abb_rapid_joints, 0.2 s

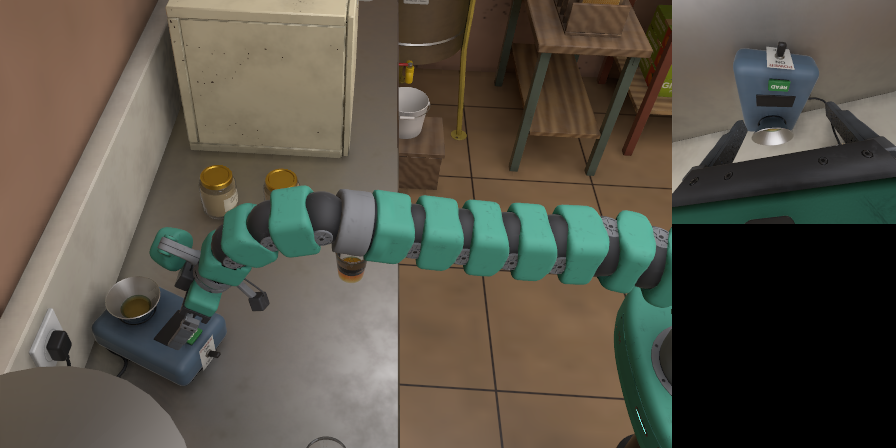R joints 23 28 -14 -2 -2 25 8, 900 -37 142, 48 -2 -88, 4 100 0, 110. Torso joints 330. Camera 622 628 1075, 3 -69 -72, -100 -6 2
MoveAbsJ [22.8,28.4,-13.8,-1.9,-1.6,24.6,7.9], vmax, fine, tool0;
g_MoveTo 109.8;
Set_torso [330.4];

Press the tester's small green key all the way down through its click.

MoveAbsJ [22.5,28.4,-13.7,-2.0,-1.8,24.7,7.8], vmax, fine, tool0;
